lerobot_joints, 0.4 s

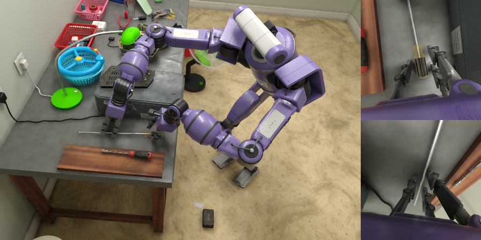R joints 105 78 -74 85 -103 58 -101, 779 -320 27, 41 0 -91, 62 73 28, 20. L joints 102 35 -57 97 -117 76 41, 618 -172 31, 19 -41 -89, -63 -75 20, 46. Torso joints 233. Camera 1153 526 1141, -46 -46 -75, -75 66 6
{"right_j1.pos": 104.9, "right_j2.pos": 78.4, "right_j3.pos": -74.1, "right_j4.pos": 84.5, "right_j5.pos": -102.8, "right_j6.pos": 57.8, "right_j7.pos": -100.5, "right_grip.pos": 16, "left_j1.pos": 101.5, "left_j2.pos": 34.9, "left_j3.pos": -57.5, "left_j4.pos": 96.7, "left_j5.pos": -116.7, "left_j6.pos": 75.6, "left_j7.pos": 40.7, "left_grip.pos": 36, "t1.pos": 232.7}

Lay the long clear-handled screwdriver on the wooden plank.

{"right_j1.pos": 104.8, "right_j2.pos": 78.3, "right_j3.pos": -74.1, "right_j4.pos": 84.5, "right_j5.pos": -102.8, "right_j6.pos": 57.8, "right_j7.pos": -100.5, "right_grip.pos": 0, "left_j1.pos": 101.5, "left_j2.pos": 34.9, "left_j3.pos": -57.4, "left_j4.pos": 96.7, "left_j5.pos": -116.6, "left_j6.pos": 75.6, "left_j7.pos": 40.7, "left_grip.pos": 26, "t1.pos": 232.6}
